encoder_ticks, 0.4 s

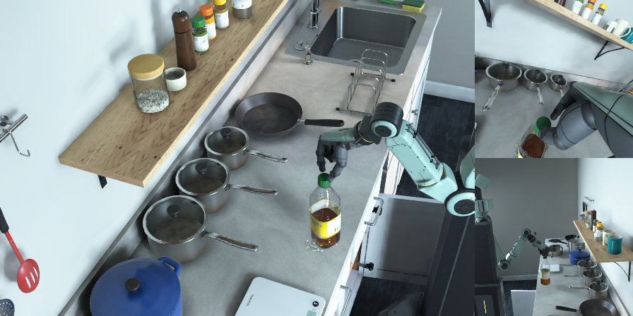R joints 70 11 134 -22 -111 42, 191 -454 289, 20 -11 -97, -52 -85 -1, 13, tips 31 33 149, 20 77 150, 8 52 89, -13 48 80. Torso joints 842. Camera 1346 -137 1429, -66 -34 -67, -41 91 -6
2847,2169,3577,1800,791,2522,13,31,33,149,20,77,150,8,52,89,-13,48,80,842

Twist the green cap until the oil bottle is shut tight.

2837,2166,3568,1778,795,2521,25,22,22,151,20,85,150,8,52,89,-13,48,80,841
